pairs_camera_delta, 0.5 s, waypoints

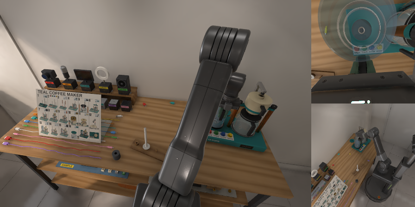R 371 66 833, 0 77 64, 97 16 -19, 16. Base. Camera 780, 0 -77 -64

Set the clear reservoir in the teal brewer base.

position x=+0 y=+1 z=+0 rotation rx=-0.5 ry=-0.1 rz=+0.0 grip=+10 | base forward=+0 left=+0 turn_left=+0.0
